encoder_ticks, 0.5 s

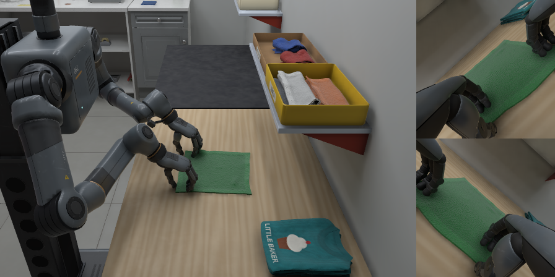R joints 15 46 -69 129 -11 -81 81, 405 -68 18, 7 0 -100, 100 2 7, 29, tips 16 24 123, 26 70 125, 6 70 124, -15 70 121. L joints -5 41 -45 131 -4 -68 49, 419 118 18, 4 -2 -100, -98 19 -4, 28, tips 16 -25 124, 26 -69 125, 6 -69 125, -15 -70 121. Torso joints 681. Base. Camera 476 -1061 782, 1 86 -51, 100 -1 0
2224,2571,1262,3519,1924,1131,2965,29,16,24,123,26,70,125,6,70,124,-15,70,121,1989,2512,1539,3536,1998,1278,2602,28,16,-25,124,26,-69,125,6,-69,125,-15,-70,121,681,0,0,2048

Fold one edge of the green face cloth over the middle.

2225,2570,1263,3512,1924,1134,2965,0,21,60,110,24,49,119,6,59,121,-14,64,121,1993,2510,1539,3530,2001,1279,2600,0,20,-53,115,24,-54,121,6,-61,122,-14,-64,121,681,0,0,2048
